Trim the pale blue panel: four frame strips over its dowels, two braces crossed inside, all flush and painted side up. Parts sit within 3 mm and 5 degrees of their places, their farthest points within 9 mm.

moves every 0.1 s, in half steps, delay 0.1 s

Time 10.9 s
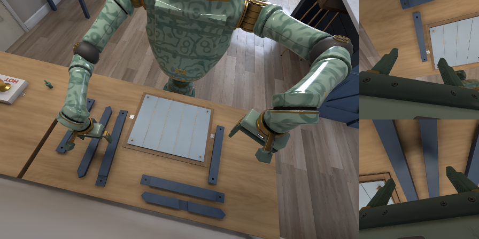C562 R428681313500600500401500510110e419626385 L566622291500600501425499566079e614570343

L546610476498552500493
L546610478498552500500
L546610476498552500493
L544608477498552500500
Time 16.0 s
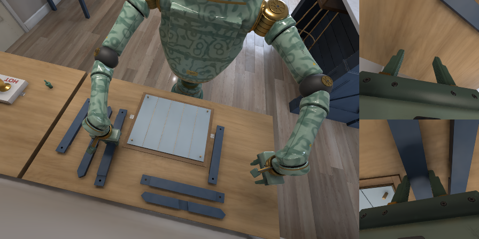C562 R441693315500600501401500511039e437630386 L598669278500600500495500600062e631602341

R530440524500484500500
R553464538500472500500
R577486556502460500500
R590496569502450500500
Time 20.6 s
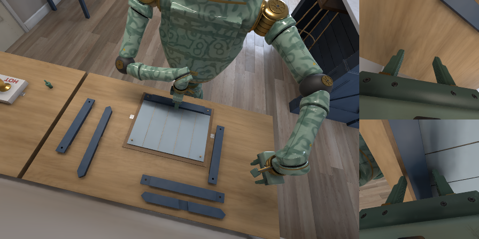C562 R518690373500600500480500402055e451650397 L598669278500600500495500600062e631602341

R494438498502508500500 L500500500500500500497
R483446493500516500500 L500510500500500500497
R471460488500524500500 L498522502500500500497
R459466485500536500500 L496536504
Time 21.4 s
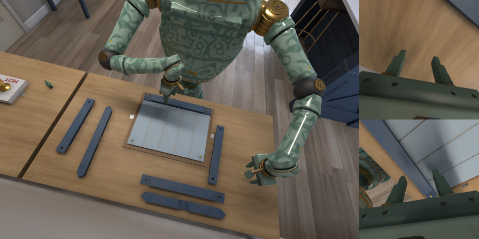C562 R505672368500600500443500418055e439635388 L597679278500600500495500600056e629607341

R477484490500520500500 L500504502498500500497
R490492495500510500500
L500498500500500500500
hold
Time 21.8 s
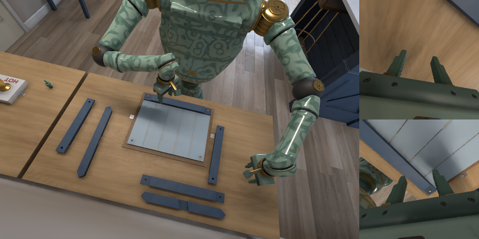C562 R501669366500600500433500426055e434630389 L597681279500600499495501600053e629608341

L500498500
hold
hold
B502497496
B506489485
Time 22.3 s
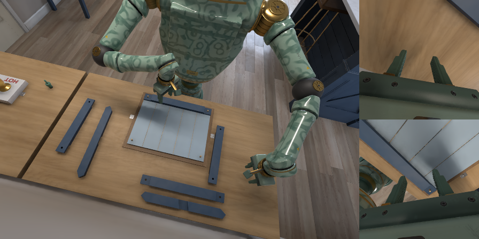C562 R501669366500600500433500426055e434630389 L597681278500600500495500600053e629608341

R496500500 B511478470
B516467456
B519460447
B520458445
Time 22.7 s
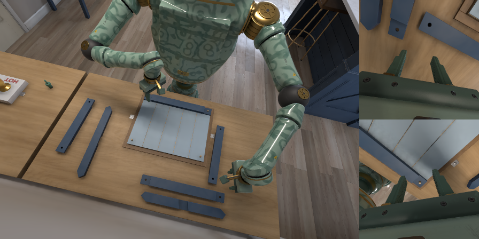C562 R482669367500600500426500433055e421630395 L569681271500600500505500600053e611608332

B518461448
B516467456
B512477468
B506488484
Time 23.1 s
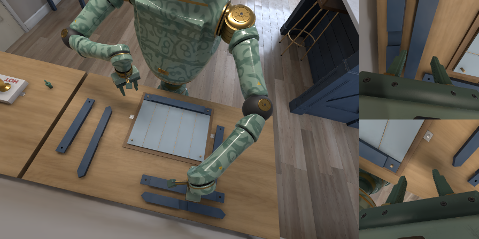C562 R457669373500600500418500443055e399630410 L531681265500600500518500598053e576608319

hold
hold
hold
hold
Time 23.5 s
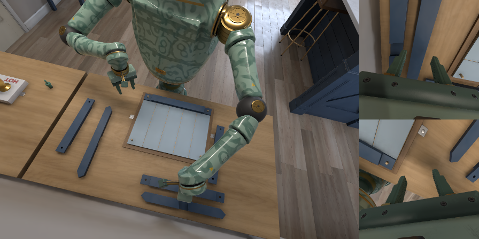C562 R453669374500600500416500445055e395630414 L524681265500600500521500598053e570608317

hold
hold
hold
L504518502
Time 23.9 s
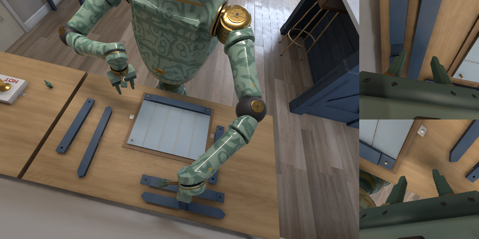C562 R453669374500600500416500445055e395630414 L523681265500600500521500598053e570608317

L508538501
L510554501
L510560499502500500500
L506556502
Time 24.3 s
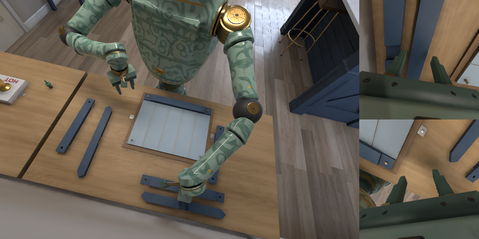C562 R453669374500600500416500445055e395630414 L525690265500600500521500598053e569611318

L502542502
L502522500
hold
hold
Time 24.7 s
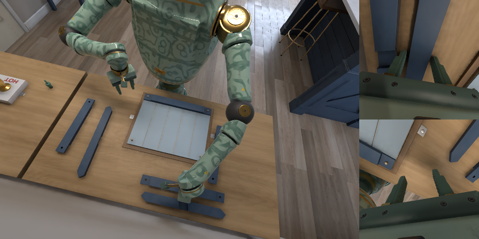C562 R453669374500600500416500445055e395630414 L526697265500600501521499598053e565616319

L500498502498500500471
hold
hold
L500500500
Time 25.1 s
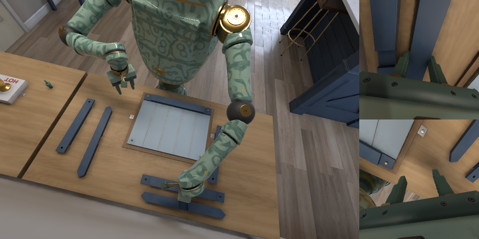C562 R453669374500600500416500445055e395630414 L526697265500600500521500598039e565616319

hold
hold
L500482500
L500462500
L498440504
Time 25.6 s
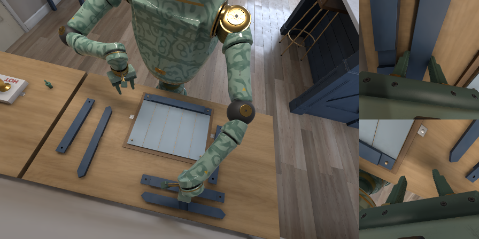C562 R453669374500600500416500445055e395630414 L526696265500600500521500598040e566615319

L497430510
L490438525
L481458546
L469480571e528482502
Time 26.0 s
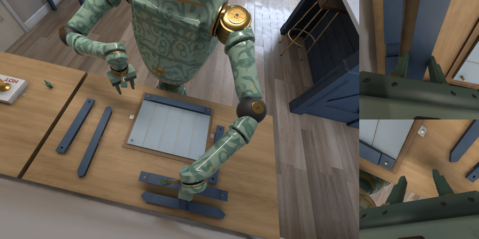C562 R453669374500600500416500445055e395630414 L525685266500600500521500598040e573609318

L461492589
L456498600
L454500604
L454500604502502500500
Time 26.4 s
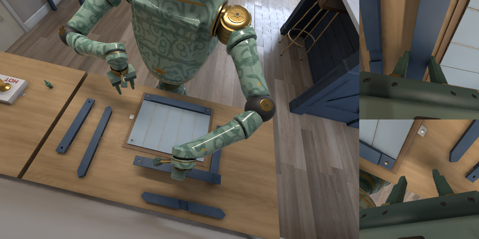C562 R453669374500600500416500445055e395630414 L517681284500600499521501598040e578607318

L458502600
L464506581
L474514558
L485524533
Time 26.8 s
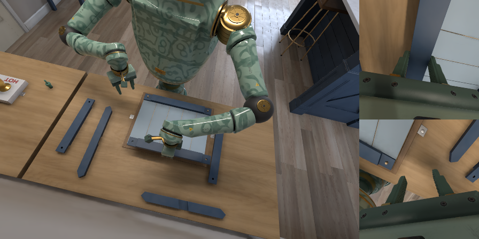C562 R453669374500600500416500445055e395630414 L509681303500600500521500598040e576608318

L493530515
L498520506
hold
hold
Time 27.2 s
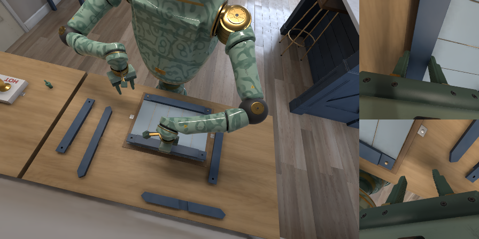C562 R453669374500600500416500445055e395630414 L506687309500600500522500598040e574611319

hold
L498504500
L496508498
L498514500
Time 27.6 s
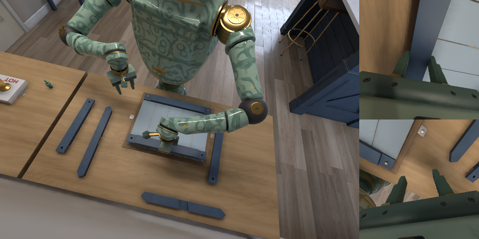C562 R453669374500600500416500445055e395630414 L506687309500600500522500598040e574612319

L500516502
L500520502
L500524500
L500526500
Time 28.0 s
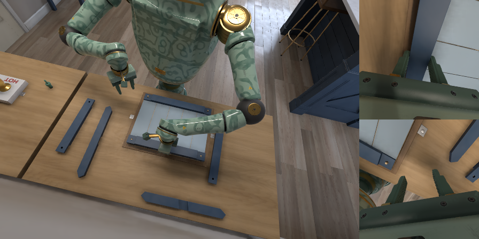C562 R453669374500600500416500445055e395630414 L505691309500600500522500598040e573614319

L502532500
L502530500
L502520500
L502510500
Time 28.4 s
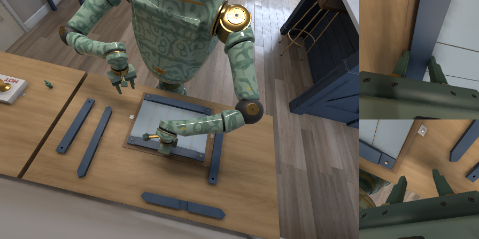C562 R453669374500600500416500445055e395630414 L505693309500600500522500598040e572615320

L502504500
L502502500
hold
hold
L502502500500500500516
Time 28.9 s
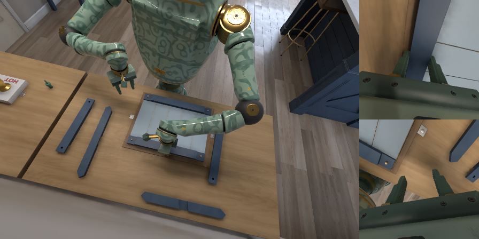C562 R453669374500600500416500445055e395630414 L505693309500600500522500598040e573615320

hold
hold
hold
L500488502
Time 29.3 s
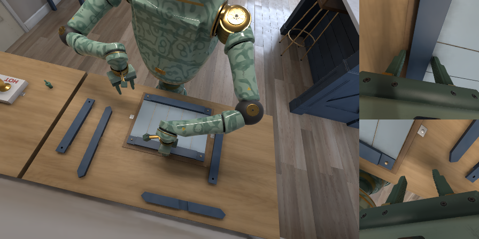C562 R453669374500600500416500445055e395630414 L505693309500600500522500598056e573615320

L500468502
L504452500500502500500
L510444497500506500500
L522452494500516500500
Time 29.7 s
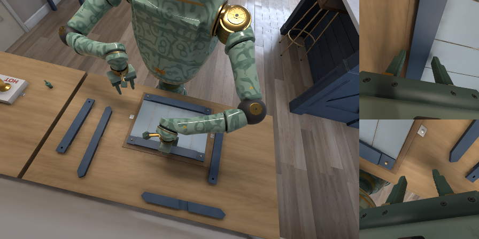C562 R453669374500600500416500445055e395630414 L506687309500600500522500598056e574612319

L537474491500530500500
L553492486500542500500
L565498481500550500500
L573500480500556498497
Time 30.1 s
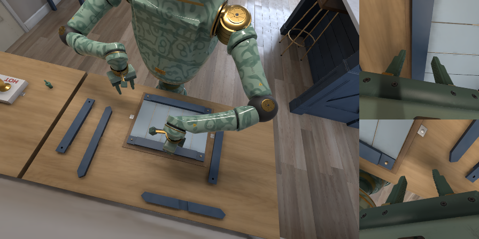C562 R453669374500600500416500445055e395630414 L513681306500600500542500591056e582608320

L573500480500556498500
L573500480500556500500
L573500480500558500500
L573500478500558500500
